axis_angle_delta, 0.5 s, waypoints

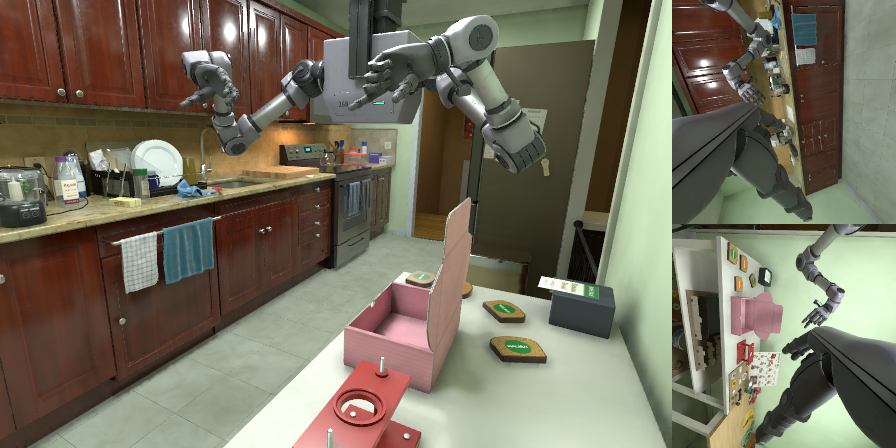R 508 -220 467, 80 29 -53, -34 94 0, 96, tips 15 -12 123, 26 105 124, 5 106 125, -16 106 122, -40 102 103. L 509 220 467, 80 -29 -53, 35 94 0, 72, tips 15 12 123, 26 -105 125, 5 -43 74, -11 -40 66, -27 -38 60. Base. Camera 1184 510 404, -85 -46 -24, -48 88 2

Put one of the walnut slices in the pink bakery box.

right position: 0.0 0.0 0.0; ring: 0.0 0.0 0.0
left position: 0.0 0.0 0.0; rotation: -0.30 0.90 0.32 0.2; gripper: 7.1; thumb: 0.0 0.0 0.0; index: 0.0 0.1 0.0; middle: 0.0 0.0 0.0; ring: 0.0 0.0 0.0; little: 0.0 0.0 0.1
base: -2.3 -2.3 5.9
